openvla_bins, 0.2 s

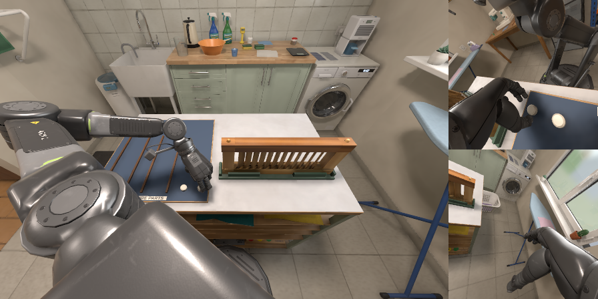R 543 199 107, 1 66 75, 59 -62 53, 96, tips 15 -12 123, 21 106 124, 4 106 125, -13 107 122, -28 104 102. L -93 127 564, 1 66 75, -70 -53 48, 38, tips 15 -20 124, 24 -73 125, 6 -73 125, -10 -40 66, -22 -39 60. Base. Head 36 48. Camera 1411, -1 -66 -75

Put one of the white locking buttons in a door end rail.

128 128 128 128 128 128 255 128 128 128 128 128 128 128 128 128 128 128 128 128 128 128 129 128 128 128 128 128 100 128 128 128 128 128 128 128 128 128 128 128 128 128 128 128 128 128 128 128 128
